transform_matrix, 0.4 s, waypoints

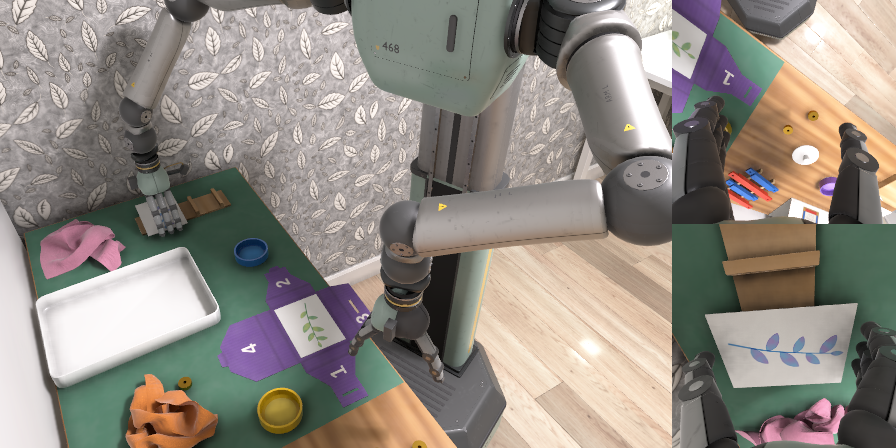R 320 -647 786, 0 0 -100, 40 91 0, 126, tips 0 -89 137, 23 87 138, 0 88 138, -23 87 138. L 431 166 918, 1 0 -100, -13 99 -1, 126, tips 0 76 145, 23 -74 147, 0 -74 147, -23 -74 147. Base. Camera 951 448 1705, -60 -48 -64, -60 80 -2
right matrix: -0.915 0.404 -0.001 0.320 0.404 0.915 -0.002 -0.647 0.000 -0.002 -1.000 0.786; gripper: 0.126; thumb: 0.000 -0.089 0.137; index: 0.023 0.087 0.138; middle: 0.000 0.088 0.138; ring: -0.023 0.087 0.138
left matrix: -0.991 -0.132 0.010 0.431 -0.132 0.991 -0.005 0.166 -0.009 -0.006 -1.000 0.918; gripper: 0.126; thumb: 0.000 0.076 0.145; index: 0.023 -0.074 0.147; middle: 0.000 -0.074 0.147; ring: -0.023 -0.074 0.147
base: 0.000 0.000 0.000

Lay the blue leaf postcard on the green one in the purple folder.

right matrix: -0.915 0.404 0.002 0.321 0.404 0.915 -0.004 -0.647 -0.003 -0.003 -1.000 0.773; middle: 0.000 0.087 0.138
left matrix: -0.991 -0.132 0.010 0.430 -0.132 0.991 -0.006 0.166 -0.009 -0.007 -1.000 0.918
